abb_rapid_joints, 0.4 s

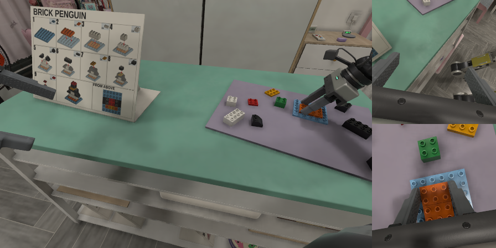R joints -29 76 42 80 -79 83 -58, 375 -563 31, 39 31 -87, 63 -78 0, 47. L joints 61 41 -32 104 -69 90 -41, 412 101 182, -8 -78 -61, -99 16 -7, 110. Torso joints 275. Base. Camera 115 -32 355, 68 -30 -66, -40 -92 0
T_ROB_R: MoveAbsJ [-29.1,76.0,41.6,79.5,-79.1,83.3,-58.1], vmax, fine, tool0;
T_ROB_R: g_MoveTo 46.9;
T_ROB_L: MoveAbsJ [60.7,41.4,-32.3,104.3,-69.1,90.2,-41.3], vmax, fine, tool0;
T_ROB_L: g_MoveTo 110.0;
Set_torso [274.8];
Set_base [0.0,0.0,0.0];

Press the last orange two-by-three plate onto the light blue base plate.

T_ROB_R: MoveAbsJ [-29.0,75.5,42.2,80.0,-79.6,83.7,-57.9], vmax, fine, tool0;
T_ROB_R: g_MoveTo 36.5;
T_ROB_L: MoveAbsJ [61.0,41.3,-32.4,104.2,-69.1,90.3,-41.1], vmax, fine, tool0;
Set_torso [273.6];
